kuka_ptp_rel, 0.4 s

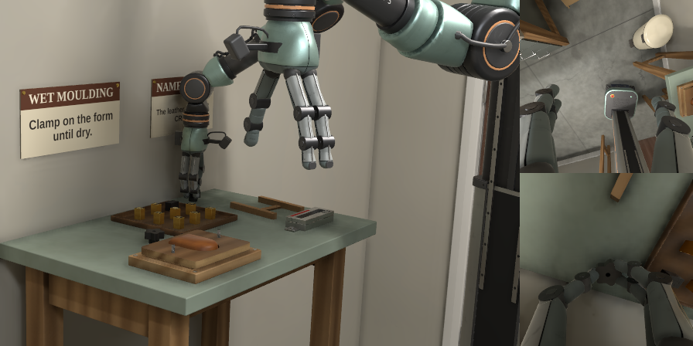R joints -10 47 50 61 -55 -83, 255 -641 29, 0 0 -100, 67 75 0, 19, tips 0 -18 144, 12 18 146, -12 18 146. L joints 33 -3 83 -3 -115 90, 569 214 295, 0 0 -100, 0 -100 0, 126, tips 0 75 145, 12 -74 147, -12 -74 147. Torso joints 945. Base. Camera 1120 1073 469, -51 -84 -20, -86 51 5

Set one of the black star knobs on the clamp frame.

R: PTP_REL {A1 -11.15, A2 8.38, A3 15.74, A4 5.38, A5 -1.15, A6 10.19}
R: GRIP(4.0)
L: PTP_REL {A1 0.01, A2 0.04, A3 -0.04, A4 0.05, A5 0.02, A6 0.00}
